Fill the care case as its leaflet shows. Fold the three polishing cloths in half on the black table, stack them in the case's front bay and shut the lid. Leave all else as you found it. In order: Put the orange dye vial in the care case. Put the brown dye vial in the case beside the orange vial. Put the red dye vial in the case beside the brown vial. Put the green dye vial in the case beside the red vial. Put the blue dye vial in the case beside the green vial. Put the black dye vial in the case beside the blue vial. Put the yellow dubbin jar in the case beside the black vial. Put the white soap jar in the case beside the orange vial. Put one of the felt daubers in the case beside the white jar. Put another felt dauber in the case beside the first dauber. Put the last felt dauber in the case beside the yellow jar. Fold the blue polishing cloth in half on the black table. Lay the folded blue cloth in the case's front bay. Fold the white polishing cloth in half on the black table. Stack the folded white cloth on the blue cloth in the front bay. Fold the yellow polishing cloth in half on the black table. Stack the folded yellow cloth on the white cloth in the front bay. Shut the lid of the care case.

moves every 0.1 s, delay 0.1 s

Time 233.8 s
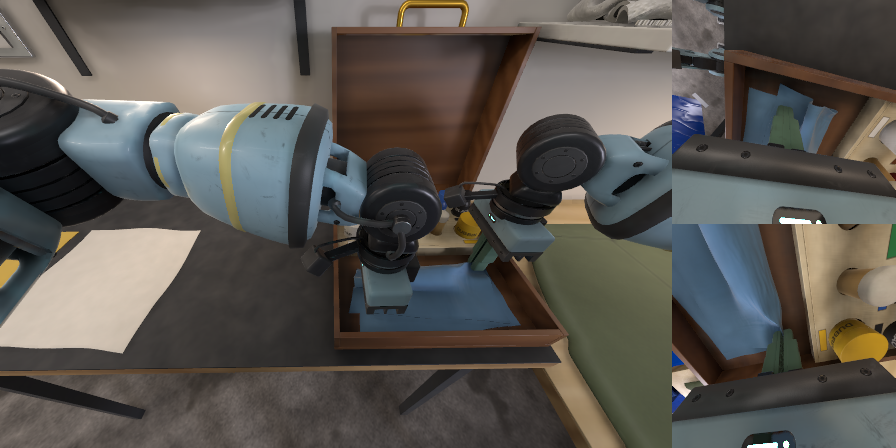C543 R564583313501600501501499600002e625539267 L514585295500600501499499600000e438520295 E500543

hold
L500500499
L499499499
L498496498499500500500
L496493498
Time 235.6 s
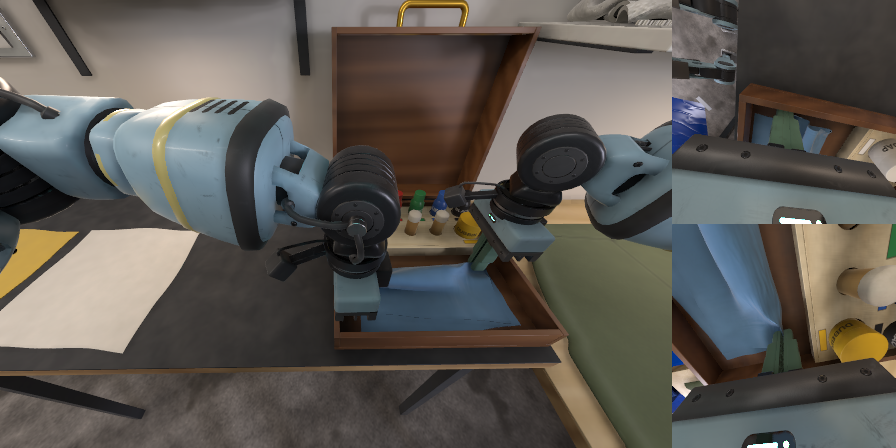C543 R564583313501600501501499600002e625539267 L504584293500600500499500600000e428520295 E500543

L500506500
L500504500
L500503500
hold
L500503498
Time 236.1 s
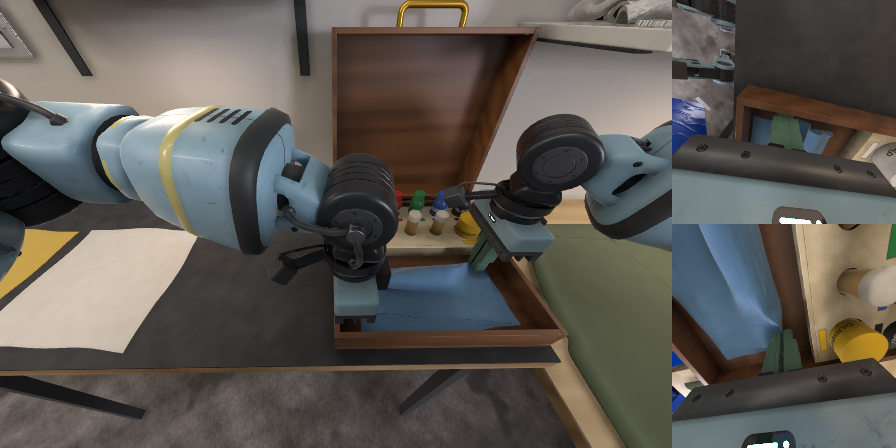C543 R564583313501600501501499600002e625539268 L504585293500600500499500600000e428521295 E500543

L500503497
L500503495
L500503493499500500500
L500503492
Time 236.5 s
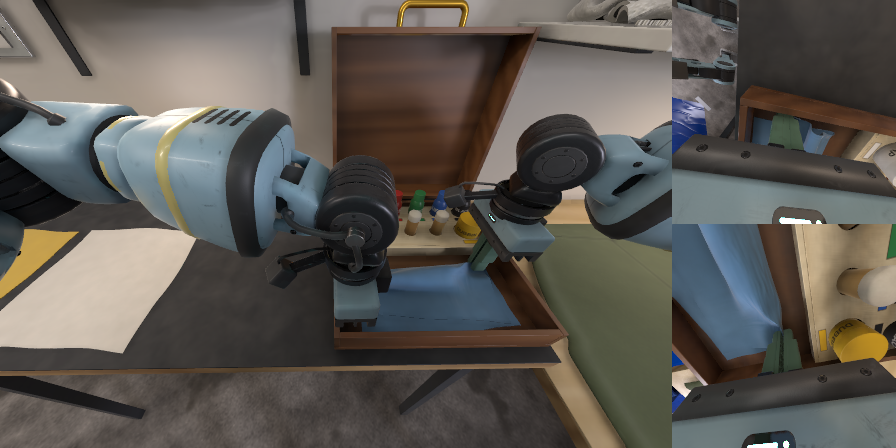C543 R564583313501600501501499600002e625539267 L504585291500600501499499600000e428520295 E500543

L500503492
L500503492
L499502492
L499502491
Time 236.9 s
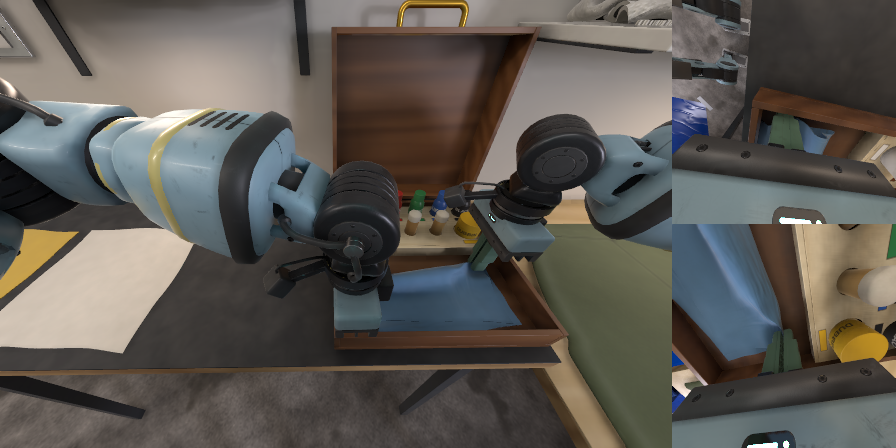C543 R564583312501600501501499600002e625539267 L504585288500600500499500600000e428520295 E500543

L500503492
L500502493
L500502494
L500503496
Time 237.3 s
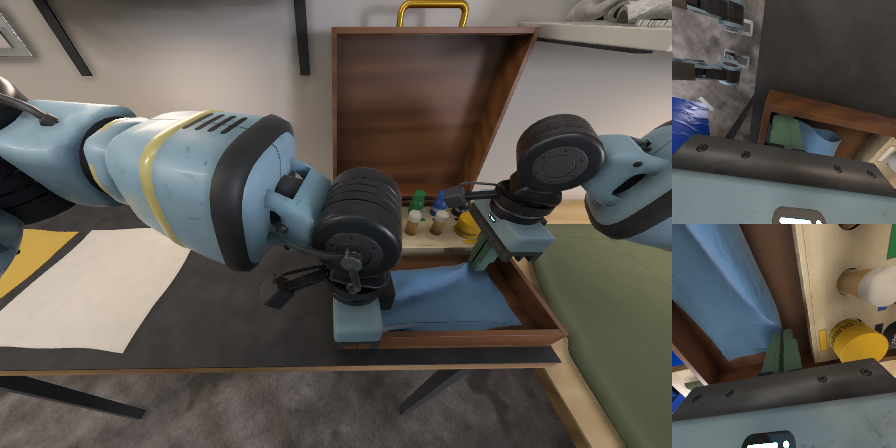C543 R564583312501600501501499600002e625539267 L504585285500600500499500600000e429520295 E500543

hold
hold
hold
hold
L500500499
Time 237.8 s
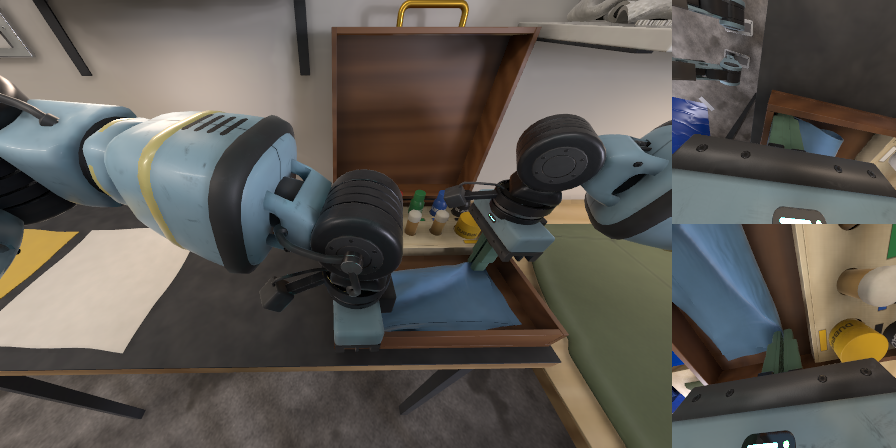C543 R564583312501600501501499600002e625539267 L504585285500600500499500600000e429520295 E500543

L500498500
L501494501
L502490504
L504489508
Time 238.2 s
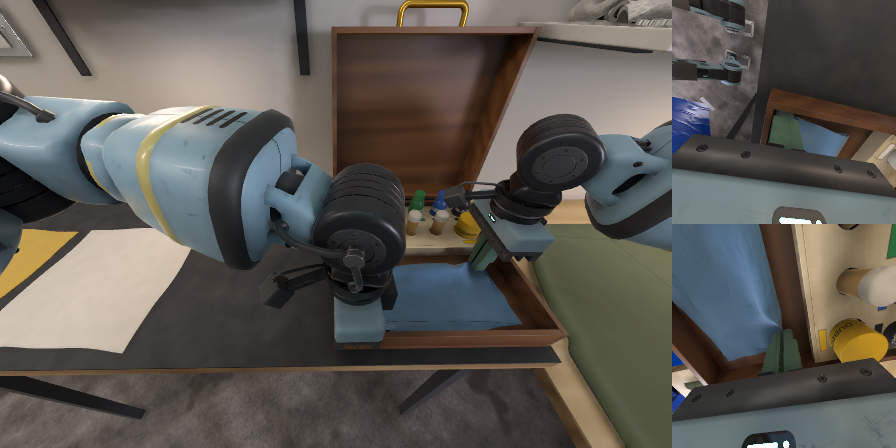C543 R564583313501600501501499600002e625539267 L505583286500600500499500600000e429519294 E500543

L507491513e506495499
L509494517e508495499
L510496518e509498500
L510498518501500500500e509501501
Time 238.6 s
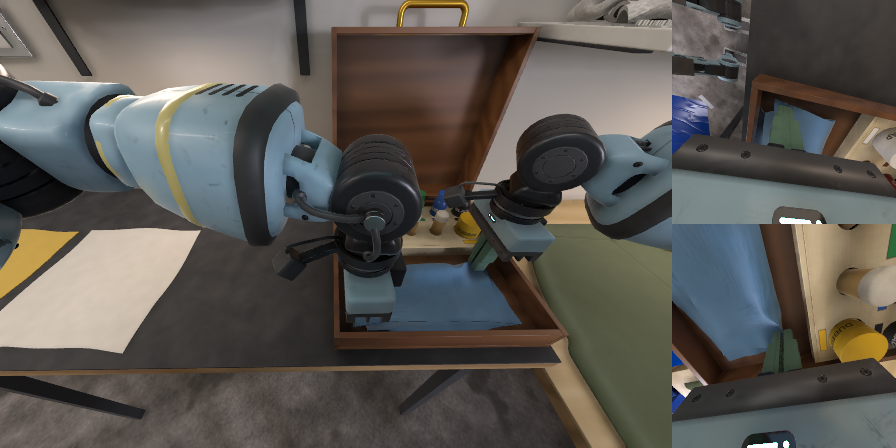C543 R564583312501600501501499600002e625539267 L508580291500600500499500600000e431517294 E500543

L510499518e509505502
L509502517e509506502
L509504516e510503501
L508504514e510503501
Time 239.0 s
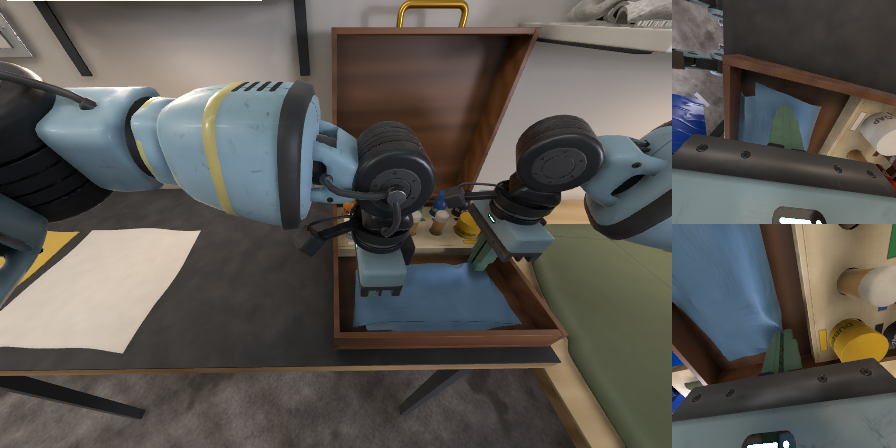C543 R564583313501600501501499600002e625539267 L513581300500600500499500600000e436519295 E500543

L507504512
L505503509
L503502505
hold
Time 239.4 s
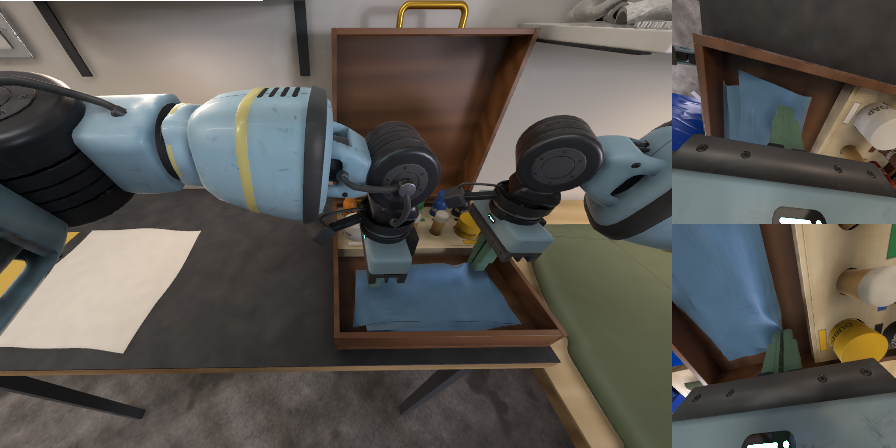C543 R564584313501600501501499600002e625539267 L515582304500600500499500600000e439521295 E500543

hold
L500500500
hold
L500501501
L500504502
L500508502
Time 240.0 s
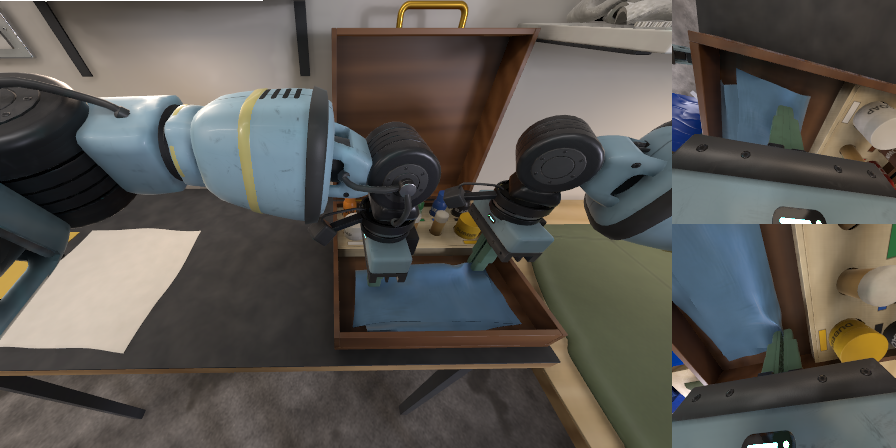C543 R564583313501600501501499600002e625539267 L515583304500600500499500600000e439521295 E500543

L500509502
L500507502
L500504502
L500503502
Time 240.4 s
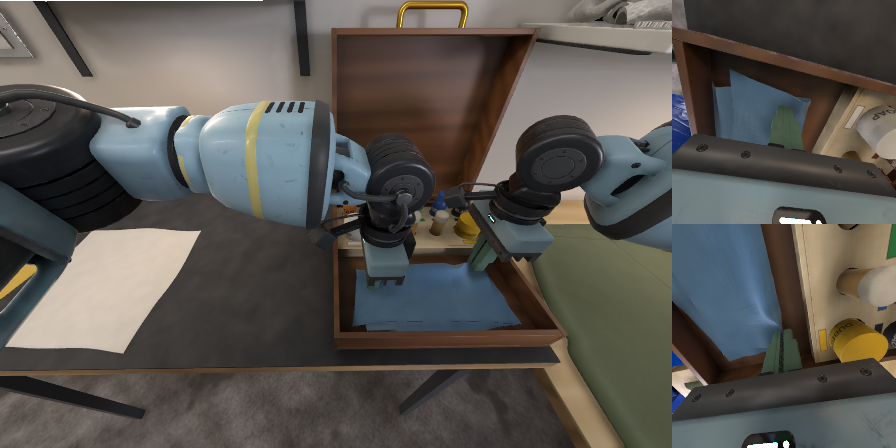C543 R564583313501600501501499600002e625539268 L515585305500600500499500600000e439523296 E500543

L500503504
L499503505
L499503506
L499503507
